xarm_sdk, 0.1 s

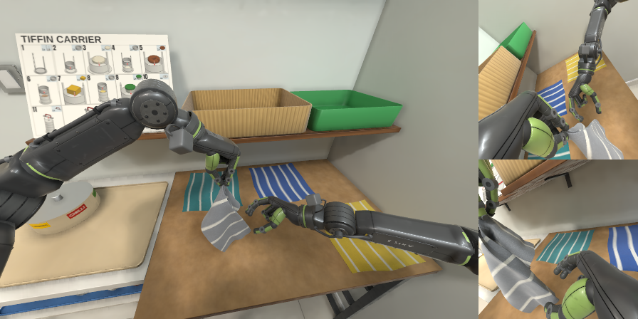R 392 -102 898, -9 84 -54, 99 11 0, 49, tips 15 17 124, 24 81 125, 6 81 125, -10 40 65, -21 39 59. L 411 -25 1059, 0 -1 -100, -30 95 -1, 0, tips 16 -34 124, 24 -46 124, 4 -42 123, -10 -43 56, -22 -41 51. Base. Head -9 34. Camera 109 -15 1326, 81 -12 -57, -15 -99 0
right.set_servo_cartesian([391.9, -102.5, 898.1, 179.7, -57.6, 96.7])
right.set_gripper_position(434)
right.move_thumb(15.0, 17.0, 124.1)
right.move_index(23.7, 80.9, 125.3)
right.move_middle(6.4, 81.0, 125.1)
right.move_ring(-9.9, 40.3, 65.1)
right.move_little(-21.4, 39.3, 58.9)
left.set_servo_cartesian([411.0, -25.0, 1058.9, -179.4, 0.1, -162.7])
left.set_gripper_position(0)
left.move_thumb(16.3, -34.2, 123.6)
left.move_index(24.1, -46.3, 124.4)
left.move_middle(3.6, -42.5, 123.3)
left.move_ring(-9.7, -42.6, 55.8)
left.move_little(-21.7, -41.5, 51.0)
base.move(0.0, 0.0, 0.0)
head.move(-8.6, 34.5)

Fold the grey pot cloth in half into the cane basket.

right.set_servo_cartesian([389.8, -89.8, 890.0, 179.6, -57.6, 96.9])
right.set_gripper_position(444)
right.move_thumb(15.0, 15.0, 124.1)
right.move_index(23.7, 79.2, 125.3)
right.move_middle(6.4, 79.3, 125.2)
right.move_ring(-9.9, 40.2, 66.0)
right.move_little(-21.1, 39.2, 59.7)
left.set_servo_cartesian([410.8, -25.1, 1058.9, -179.4, 0.1, -162.7])
left.move_thumb(16.9, -49.5, 118.2)
left.move_index(20.6, -38.0, 121.2)
left.move_middle(5.3, -37.6, 120.2)
left.move_ring(-9.8, -42.8, 55.4)
left.move_little(-21.1, -40.6, 51.7)
